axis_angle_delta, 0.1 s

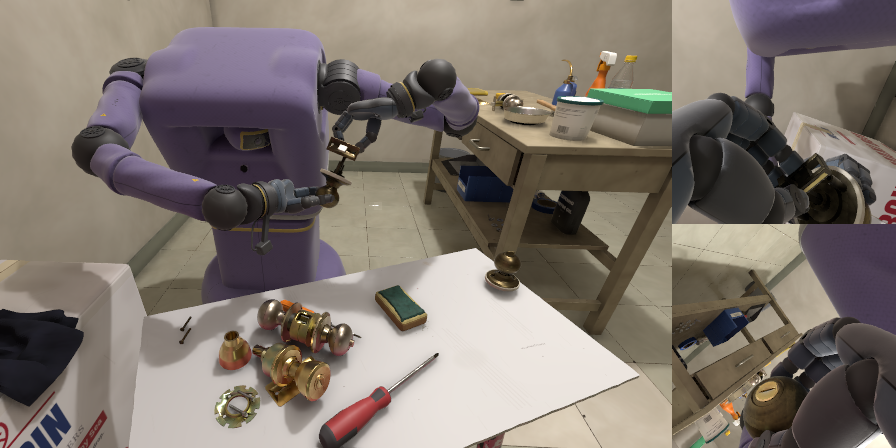R 474 234 181, -21 98 7, -94 -18 -28, 40, tips 16 12 106, 26 67 106, 7 67 106. L 436 278 268, 37 -39 -84, 26 91 -31, 8, tips 17 -28 105, 26 -52 106, 7 -52 106. Camera 1088 278 461, -87 -3 -48, -4 100 1

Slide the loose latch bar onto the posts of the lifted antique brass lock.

right position: 0.0 0.0 0.1; gripper: 2.5; thumb: 0.7 4.7 -2.0; index: 0.0 -3.2 -1.4; middle: 0.0 -1.9 -0.5
left position: 0.0 0.0 0.0; gripper: 0.0; thumb: 0.6 -4.0 -2.5; index: 0.0 2.8 -1.9; middle: 0.0 1.8 -0.9
